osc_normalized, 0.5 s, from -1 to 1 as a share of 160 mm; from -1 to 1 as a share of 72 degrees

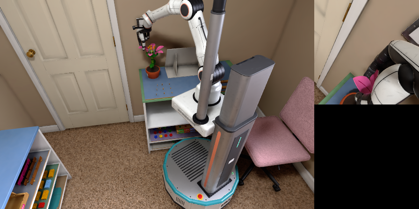R 770 65 1068, 0 3 -100, 99 -16 -1, 22, tips 22 36 177, 21 96 178, 9 62 99, -14 58 88, -30 57 80. Base. Camera -574 730 1766, 64 -37 -67, -53 -85 -4

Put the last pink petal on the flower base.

[-0.002, 0.003, -0.040, 0.009, -0.009, 0.008, 0.90, -0.001, 0.007, -0.002, 0.003, -0.007, -0.004, 0.001, 0.000, -0.018, -0.002, 0.009, -0.018, -0.003, 0.004, -0.021, 0.000, 0.000, 0.000]
